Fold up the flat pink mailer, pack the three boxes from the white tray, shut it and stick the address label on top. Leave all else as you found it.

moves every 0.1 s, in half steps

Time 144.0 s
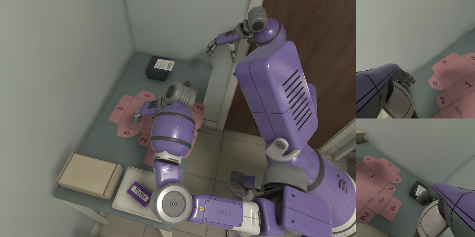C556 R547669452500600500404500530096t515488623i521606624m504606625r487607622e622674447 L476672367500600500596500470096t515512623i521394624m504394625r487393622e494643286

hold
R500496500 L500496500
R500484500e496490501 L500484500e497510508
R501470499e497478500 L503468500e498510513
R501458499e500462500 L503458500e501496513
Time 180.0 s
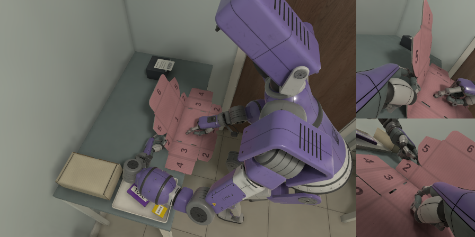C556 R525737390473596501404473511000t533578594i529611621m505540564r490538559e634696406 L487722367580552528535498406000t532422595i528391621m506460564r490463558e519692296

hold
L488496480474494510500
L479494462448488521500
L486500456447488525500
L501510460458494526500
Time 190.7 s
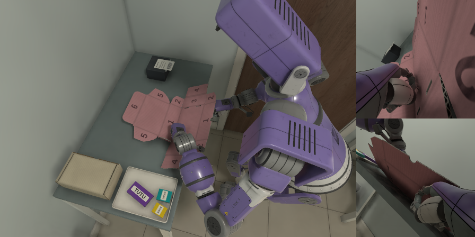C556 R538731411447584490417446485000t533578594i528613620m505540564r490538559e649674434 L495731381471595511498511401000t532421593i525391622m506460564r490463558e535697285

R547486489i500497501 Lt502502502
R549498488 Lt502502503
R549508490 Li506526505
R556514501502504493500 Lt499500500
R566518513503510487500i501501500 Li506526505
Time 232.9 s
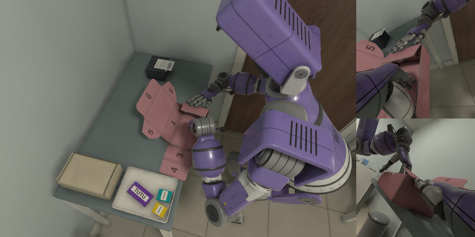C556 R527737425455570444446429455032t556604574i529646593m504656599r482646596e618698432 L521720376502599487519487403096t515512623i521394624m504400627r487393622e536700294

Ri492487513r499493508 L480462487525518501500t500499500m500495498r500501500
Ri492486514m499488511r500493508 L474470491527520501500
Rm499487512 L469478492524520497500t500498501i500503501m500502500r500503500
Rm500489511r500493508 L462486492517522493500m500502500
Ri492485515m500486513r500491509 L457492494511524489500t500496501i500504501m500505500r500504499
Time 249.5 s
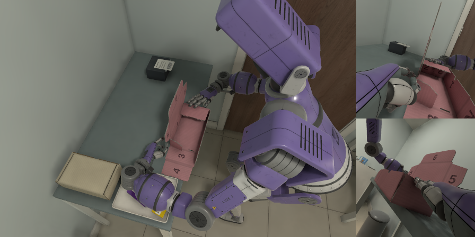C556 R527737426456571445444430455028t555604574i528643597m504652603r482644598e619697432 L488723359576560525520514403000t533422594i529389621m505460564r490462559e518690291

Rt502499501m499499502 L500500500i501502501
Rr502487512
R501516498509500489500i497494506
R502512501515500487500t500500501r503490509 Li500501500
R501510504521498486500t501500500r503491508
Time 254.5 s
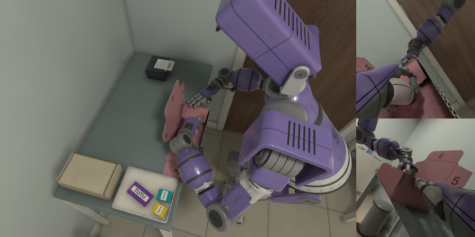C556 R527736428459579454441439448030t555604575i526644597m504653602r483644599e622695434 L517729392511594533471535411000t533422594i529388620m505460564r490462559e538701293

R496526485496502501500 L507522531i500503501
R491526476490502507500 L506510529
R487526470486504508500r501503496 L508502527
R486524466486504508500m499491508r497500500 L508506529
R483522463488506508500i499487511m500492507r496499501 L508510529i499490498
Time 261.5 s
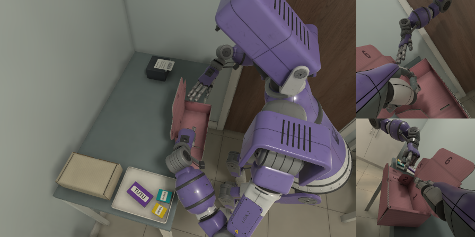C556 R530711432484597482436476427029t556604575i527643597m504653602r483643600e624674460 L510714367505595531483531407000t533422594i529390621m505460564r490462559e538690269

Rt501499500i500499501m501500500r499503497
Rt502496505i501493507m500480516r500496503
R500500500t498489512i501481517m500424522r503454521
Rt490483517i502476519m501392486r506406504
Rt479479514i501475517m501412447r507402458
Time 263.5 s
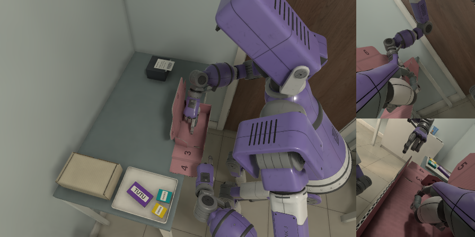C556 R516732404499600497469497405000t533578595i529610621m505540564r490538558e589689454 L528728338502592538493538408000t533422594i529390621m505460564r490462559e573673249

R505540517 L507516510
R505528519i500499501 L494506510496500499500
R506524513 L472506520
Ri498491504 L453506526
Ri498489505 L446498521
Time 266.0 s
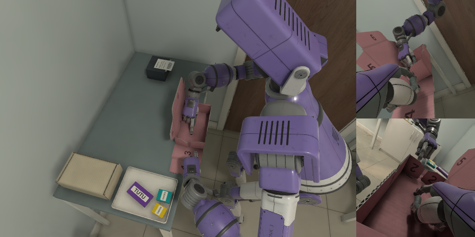C556 R514734406498600491470491405000t533578595i535613619m505540564r490538558e589690453 L515728341497594534507534406000t533422594i529390621m505460564r490462559e558676250

R469518517i491473507 L562534431511454501500e640446473
R469520517i490473507 L580536438504452501500e653448496
R473520514i488473506 L592538443498452499500e659446518
R491520511i488473506 L596538448495452497500
R507522509i488473506 L586532457496458499500
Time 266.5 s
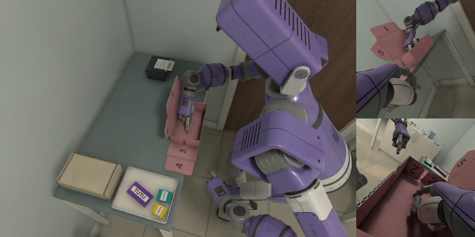C556 R509734407498600491471491405000t533578595i533610621m505540564r490538558e584690452 L537738325483594531546535419000t533422594i529390621m505460564r490462559e598661251

R508522508i489474505 L551520475496474499500
R505522509i490474505
L498502501
hold
Ri492474505
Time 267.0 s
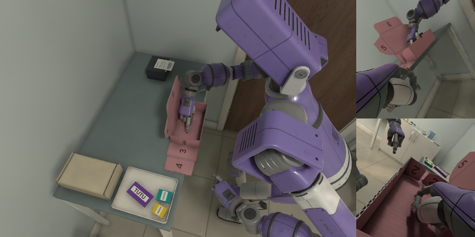C556 R510734407498600491470491405000t533578595i529610621m505540564r490538558e586690453 L541739323481594528553534422000t533422594i529390621m505460564r490462559e610658257

Lt506497500i500493497m500502508r500501502
Lt515490496i499485493m500494537r500502522
Lt520483490i498475484m499449562r497474556
Lt517479483i498474480m498391534r493417553
Lt509483483m497398507r493396520
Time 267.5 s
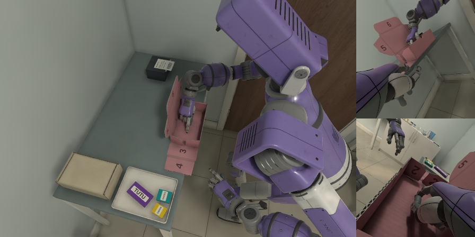C556 R510733407498600491470491405000t533578595i529609621m505540564r490538558e586690453 L541739323481594528552534422002t554407587i527366607m503415627r488440614e610658257

Lt501488487m502438481
Lt499494493i500497496
Lt500497496m501491491r499490491
Ri493475505 L498510507t501500500m500493493r499493493
R501522510 L495542526
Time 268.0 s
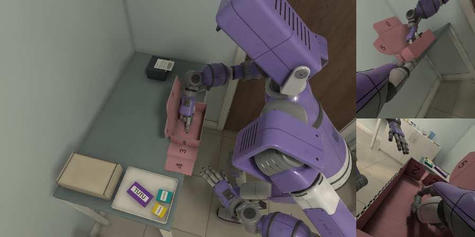C556 R510733407498600491470491405000t533578595i528609621m505540564r490538558e586690453 L541741324481594528552534422028t556396573i527357597m504348603r482357599e610659257

L487568541t499501501m500498498
R503520510i493475506 L471558537
R505520509 L458532526
R503520510 L449512517
Ri495476505 L449502512
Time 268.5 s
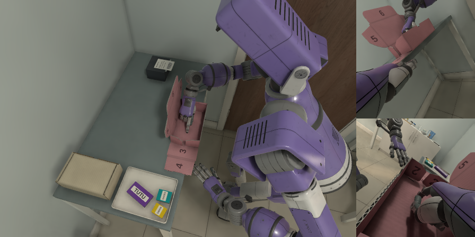C556 R511733407498600491470491405000t533578595i526609622m505540564r490538558e586690453 L531751332481594528552534422029t555396574i527357597m504347602r482355598e600673260

Ri496476505 L469488509505500503500
L490474507507500504500
Ri496476505 L498470507508500506500
Ri497476505 L497472511508500508500
L496472516510500507500
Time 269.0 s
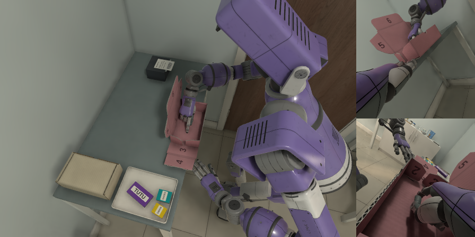C556 R511733407498600491470491405000t533578595i527609622m505540564r490538558e586690453 L529746334477591534551541424029t555396574i527357597m504348603r482355598e599673259

Ri497477504 L497474518512500507500m500498498
L496476522512502507500
L496476524510504507500m500497496
L497476526508508506500m500498497
L497478526507510504500
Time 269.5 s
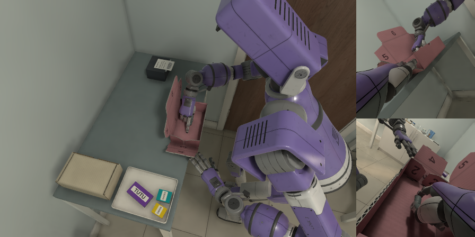C556 R510733407498600492469491405000t533578595i528609622m505540564r490538558e586690453 L528738340473586544545552427028t555396574i527357597m503349604r482355598e603675264

Ri497477504 L497478528507510504500m501496496
L498480530507508502500
L499482532505508503500m502496495
L499484532505508503500m502498497
L499486534505508503500
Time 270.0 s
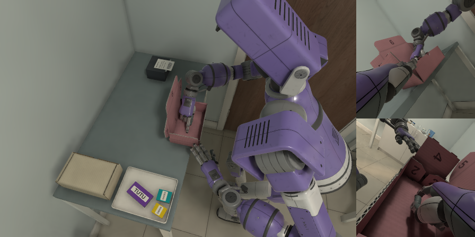C556 R510733407498600492469491405000t533578595i528609621m505540564r490538558e586690453 L528733348474582550538557427030t555396574i527357597m504346601r482355598e600678264

L503486534506508500500m502498497
L508480537508504492500e473506487
L515478537508502483500
Ri497478505 L519484536508502477500
L519490536507504473500
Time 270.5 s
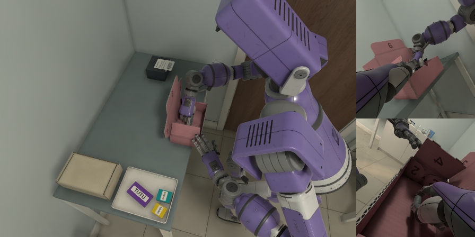C556 R510733407498600492469491405000t533578595i529609621m505540564r490538558e586690453 L532728358486581557543557430030t555396574i527357597m503345599r482355598e593679261

L519500530506506469500
L517508522504506470500
L510508514501504481500m504502503
Lm504503504
Lm504503505
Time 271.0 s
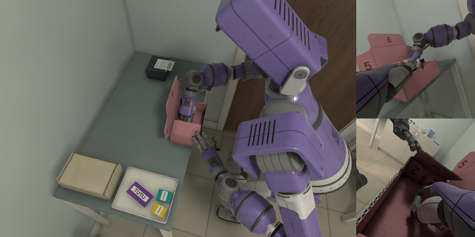C556 R510733407498600492469491405000t533578595i529610621m505540564r490538558e586690453 L535729362501580560551552431031t555396574i527357597m504343598r482355597e590682262

Lm504502503
Lm504504505
L494506502m503505506
L476506509m502506507
L454508513498504501500m501506506
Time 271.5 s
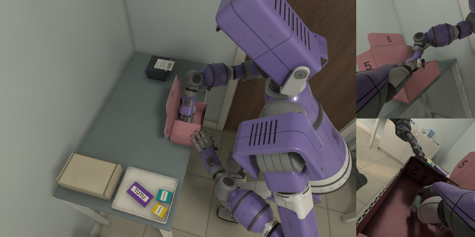C556 R510733407498600492469491405000t533578595i529610621m505540564r490538558e586690453 L532729363501580560550552431028t555396574i527357597m509349605r482355597e589684263

L438512509502508506500m499500500
L430518501506514513500m498498497e431530507
L422522495507522519500m498497495e433532519
L424520495508524521500m497498496
L431518497509520524500m496499496
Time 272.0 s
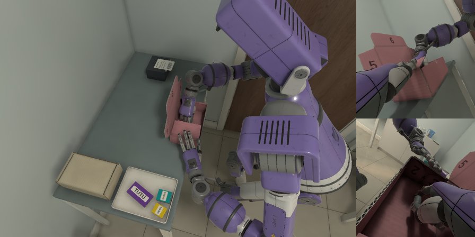C556 R510733407498600492469492405000t533578595i529610621m505540564r490538558e586690453 L513732363499575566529564428029t555396574i527357597m509348604r482355597e573692268

L442518500508514527500
L459518503505508532500m495503501
L476518505502500531500m495500497
L491518505502490520500i499501502m496500500
L501520504499484504500i499503503m497496495
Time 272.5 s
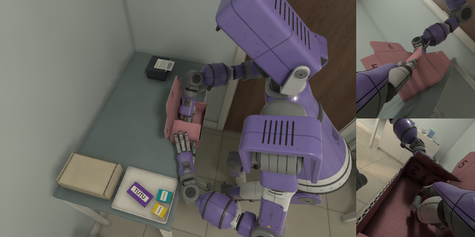C556 R510733407498600492469491405000t533578595i529610621m505540564r490538558e586690453 L505736364483569570512572432032t555396574i528352592m503346599r482355597e572698277

L512520505497480488500i499504505m500499501
R502516506 L518520505496478478500i498506508m501502504
R499504498i497478506 L514516504495484483500t498499501i497507509m502502504
R500488494 Li497507509m501503505
R507468510508498498500i498481504 Lt500500501i496508510m501504506
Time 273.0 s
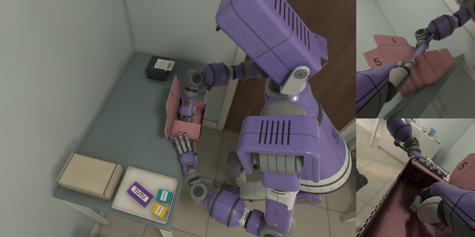C556 R511731406499600494469494405000t533578595i526594626m505540564r490538558e585690453 L508738365482570569526571434033t554395574i529352590m504343597r482355597e579698279

R513448532502494501500i500491501 Lt502501501m501505507
R517436537493490504500i502510498 Li496508510
R521434529483488505500i503519495 Li495509511m500506507
R523434514476488505500i502518495 L501510502t503502501i495510511m500507507
R523440502476490505500i501511496 Li495511512m500507507
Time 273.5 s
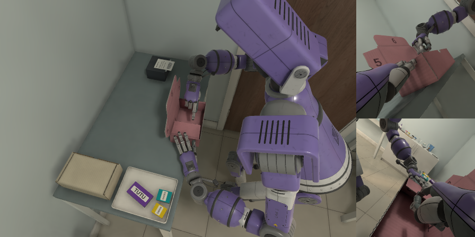C556 R515715412496599484477483404000t533578595i528605623m505540564r490538558e590683460 L508738365481570569526571435031t554395574i528353593m504345599r482355597e579698279

R516464498484496502500 Li494511512m500506507
Li494511511
Li494511511m500506507
Lt503501500i494511512r501500500
Li494511511
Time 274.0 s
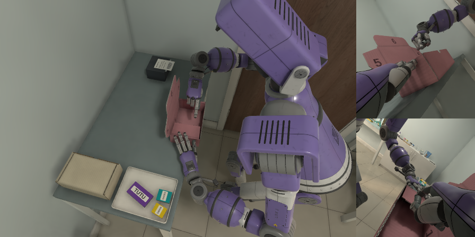C556 R517711412495597477479476405000t533578595i529609621m505540564r490538558e592682461 L508737365481570569526571435030t555396575i528356595m504346602r482355598e579698279

Li494511512
hold
R493512483494494502500 Lt504501499i494512512
R487530454482488503500 L500516500i494511511r501499499
R488544451482488503500 L500518500i495512511
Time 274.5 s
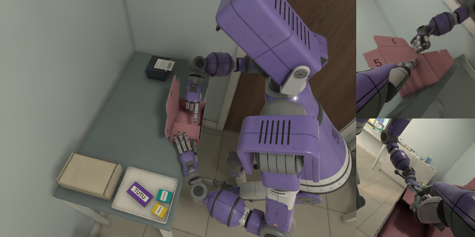C556 R516714407495595471484470406000t533578595i529609621m505540564r490538558e589686458 L508737365481570569526571435030t555396575i527356596m504347602r482355597e579698279

R492552471490494503500
R496558485 L499518498i495512512
R497558490 Li495512512r500501501
R497554482 Lm500505505
R494548471 Lt502501500
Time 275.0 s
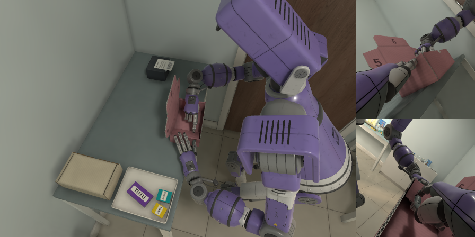C556 R515729400495594466487465407000t533578595i528610621m505540564r490538558e589691451 L507738365481570569526571435029t556396574i526356596m505347602r483355597e579698280

R492538465i500499501 L502518506497498497500m500504504
R493522467 L502518514503494497500
R494508471 L504516522507492496500i495513512r500501501
R496506472i500502500 L506514527508492498500t501501501i496512512
R495508468i500504499 L503512534506492498500t501500501m500503504e511510530
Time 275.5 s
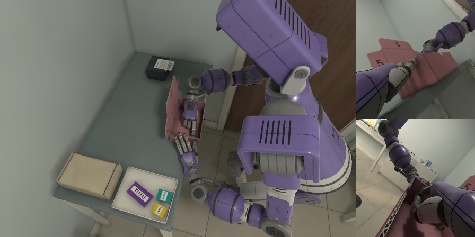C556 R513731394494593464487463408000t533578595i529598625m505540564r490538558e587694447 L508738367478561577526579445028t555396574i526358598m505349604r483356598e581700286

R496512464i500511497 L505510540504492499500t500500501r500499499e509508524
R495516462 L505510540499492496500t501501501m500501501e509504518
R495512462i501527494 Lm500501501e508500508
R498510469506500498500i502532492 L507510517479496491500t504503502i500509508m500499499
R500508485 L511512503467498486500t508504502i500509508
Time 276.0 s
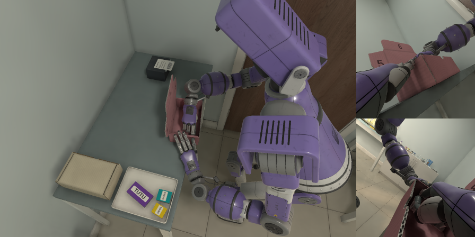C556 R512732389495594466487465407000t533577595i526588627m505540564r490538558e585695445 L508738370478558578529581449025t550394573i523358599m504349605r483355597e582701289

R500510492i503535489 L512512499460498482500t507504503i501508508
R501512496i503532489 L513512496457498481500t509505503i501508508m500501500
R501510498i504536487 L513514494457498481500t509505503i502509509m499500500r500501501
R502508499i504535486 L515516494459500478500t510505502m499502502e414456400
R502504501i505533486 L516516491459500478500t510505502r499503504e409456413
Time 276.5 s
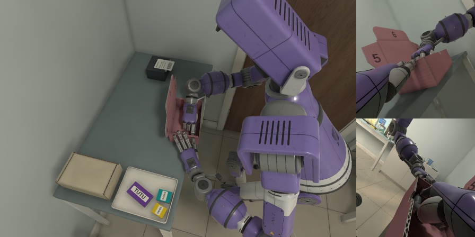C556 R513734392495594466487466407000t533577595i525599625m505540564r490538558e586695446 L510736366489578561540560431032t552395575i528354593m507342596r482352594e574694270

R502502499i506533484 L516516491460502482500t511505501m497505506r499503504e446474455
R503498503i506533483 L514520492468502484500t511506502m495507509r500504505e485496492
R505494509i507531483 L513524494i499513514m495509510e519514517
R503490512i507529482 L509528493485502490500t509504500i498515516m494510512r501505506e518514518
R501490510i507524484 L504532493t508503499i497514515m493511513r501506507e515512517
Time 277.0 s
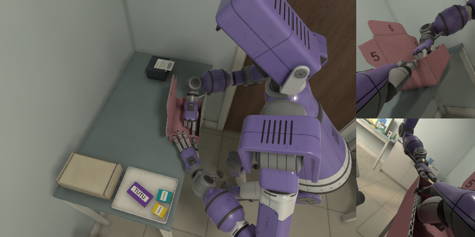C556 R514734396495594467487467407000t533577595i530618619m505540564r490538558e587694448 L511735363491585553542551425036t557398576i529353592m508341594r482352594e564688261

R500492506i505519486 L506532490486504496500t508503498m493512514e512510513
R501494502 L506530490t505502498i496515516m492513515r500507508e513510511
Ri502510491 L506530492486502494500t507502498i496516516m492513515r501507508e514510513
Ri501507493 L506530492488502495500t499499499i496516517m491514516r501508509e511510511
R499496502i500505495 L506530492t501499499i496517517m491515516r502508509e511510511
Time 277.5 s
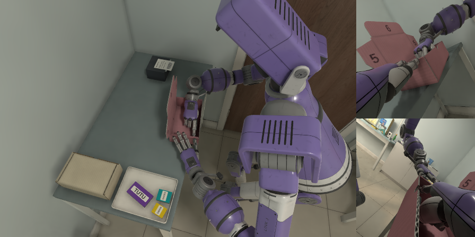C556 R514733397495594467487466407000t533577595i532626613m505540564r490538558e588693448 L510735362488584552539553424036t560399575i528354593m507342596r481353595e563687260

R501494512i500503496 Lt501500498m490515516r502508509e516514514
R500494516i499501498 Lt501500498i496518518m491514515r503508509
R500498508i498489506 L507532494t502501498m491514515r504508509
Ri497487507 Lt497498499i496519518m491515516r504508508
Ri498489505 Lt498498499i497520518m491516517r505507508
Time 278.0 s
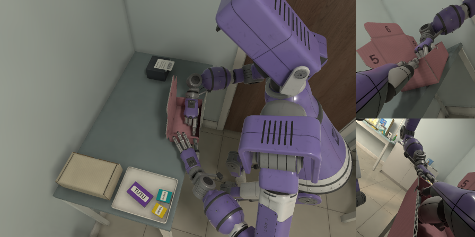C556 R515732399495594467487466407000t533577595i529613621m505540564r490538558e588693450 L510735362487584553538553424034t560398574i527355594m505343598r480355597e563687260

L506534492487500489500t497498499i497520518m491517517
Ri500500499 L506534492t496498499i497520518m491518518r505508508
Ri500500499 Lt495498499m491519518r505506506
R496502501 Lt494497500i497520518r505506506
Ri500503498 Lt493497500m491519518r505507506
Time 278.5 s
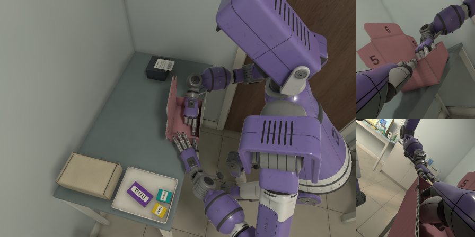C556 R515732399495594467487466407000t533577595i528606624m505540564r490538558e588693450 L510735362487584553538553425031t556396574i527356596m505344599r482356598e563687259

R496500501 Li497520518m491520517
Ri501504498 Lm491520517r505506506
Ri501504498 Lt497499500i497520517m491519517r505507507
Lt503501501m491519517r506507507
R495500504 Lr506506506
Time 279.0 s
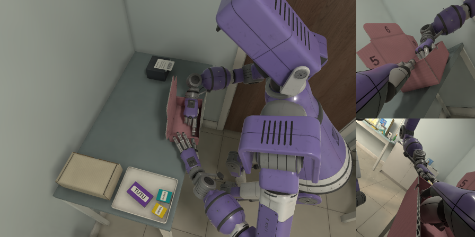C556 R514732399495594467487466407000t533577595i528606624m505540564r490538558e588693450 L510734362486584553539554425028t553395574i527357598m505346601r482357599e563687259

R488490518500496500500 L507532494t504502500m490519517
R482478532498494501500 L507528494m490519517
R488464539496500499500 L507522494i497518515m490519516r506505505
R501452539494510500500 L507514494t501500500i497517514r506504504
R511442540492520500500 L507500494
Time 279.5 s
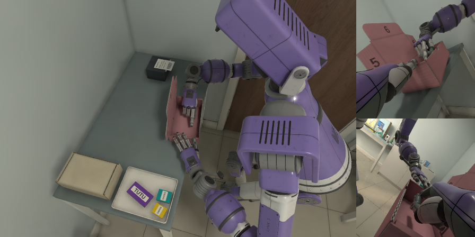C556 R513723408494593464484463408000t533577595i528606624m505540564r490538558e587690454 L510732362487585552539552424025t556396574i526362603m504350606r481361603e565687260

R525444539488528503500 L510488493m491516513r507501501
R551472527485536506500 L525482487i498511509m492514511r508500500
R577498516484544509500 L541480482i500504504m494512509r509497497
R590510510484548509500e665468474 L562486483491504498500i501499500m495509506r506498498
R590512508482548509500 L578494488487504504500i502489491m497504502r500497497
